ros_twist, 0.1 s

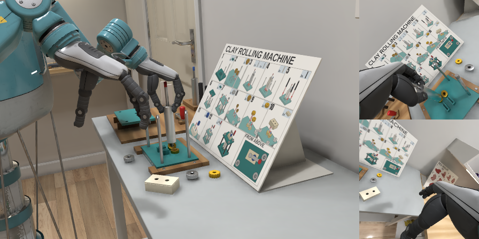R 439 -228 211, 0 0 -100, 100 0 0, 96, tips 15 -12 123, 21 106 124, 4 106 125. L 455 122 134, 4 1 -100, -94 -34 -4, 16, tips 14 -31 124, 24 -62 126, 5 -61 125. Base. Camera 679 -814 393, -20 94 -29, 98 18 -8

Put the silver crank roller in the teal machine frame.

right_twist: {linear: {x: 0.000, y: 0.000, z: 0.000}, angular: {x: 0.00, y: 0.00, z: 0.00}}
right_gripper: {position: 0.096}
right_thumb: {thumb_x: 0.000, thumb_y: 0.000, thumb_z: 0.000}
right_index: {index_x: 0.000, index_y: 0.000, index_z: 0.000}
right_middle: {middle_x: 0.000, middle_y: 0.000, middle_z: 0.000}
left_twist: {linear: {x: 0.004, y: -0.005, z: 0.000}, angular: {x: 0.00, y: 0.00, z: 0.00}}
left_gripper: {position: 0.001}
left_thumb: {thumb_x: 0.002, thumb_y: 0.009, thumb_z: 0.016}
left_index: {index_x: 0.000, index_y: 0.000, index_z: 0.000}
left_middle: {middle_x: 0.000, middle_y: 0.000, middle_z: 0.000}
cmd_vel: {linear: {x: 0.000, y: 0.000}, angular: {z: 0.00}}
